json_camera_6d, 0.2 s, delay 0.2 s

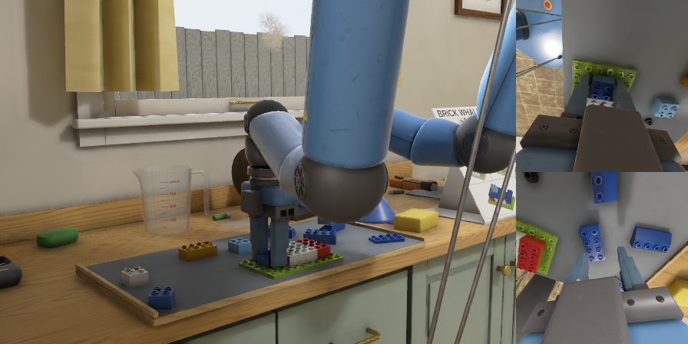R 138 86 1114, 2 99 14, 23 -14 96, 47. L 19 140 940, 1 99 13, -62 -9 78, 39. Base. Camera 303, -2 -99 -14
{"right": {"position": [0.138, 0.086, 1.114], "rotation": [-0.972, -0.008, 0.235, 0.234, -0.139, 0.962], "gripper": 0.047}, "left": {"position": [0.019, 0.140, 0.940], "rotation": [-0.788, 0.092, -0.608, -0.615, -0.095, 0.783], "gripper": 0.039}, "base": [0.000, 0.000, 0.000]}

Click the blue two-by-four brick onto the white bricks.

{"right": {"position": [0.123, 0.096, 1.106], "rotation": [-0.972, -0.013, 0.234, 0.234, -0.136, 0.963], "gripper": 0.047}, "left": {"position": [0.020, 0.140, 0.940], "rotation": [-0.788, 0.092, -0.609, -0.615, -0.093, 0.783], "gripper": 0.039}, "base": [0.000, 0.000, 0.000]}
